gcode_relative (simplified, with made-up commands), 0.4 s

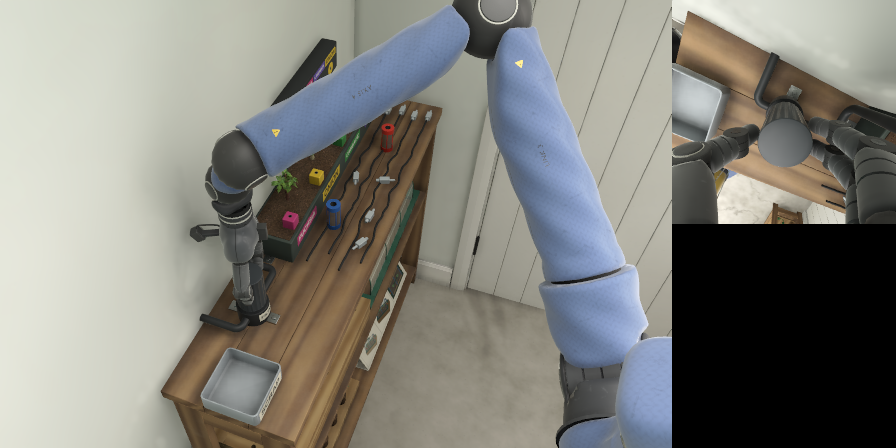R 704 -393 115, -1 0 -100, 25 -97 0, 58, tips 0 -41 176, 15 39 178, -15 40 178. Base. Camera 361 301 1081, 16 -66 -73, -97 -23 -1

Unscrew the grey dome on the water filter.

G91 G1 X0.7 Y-0.1 Z-0.6 A-0.4 B-0.2 C-25.0 S60.7
M100 (thumb) 0.0 1.0 0.0
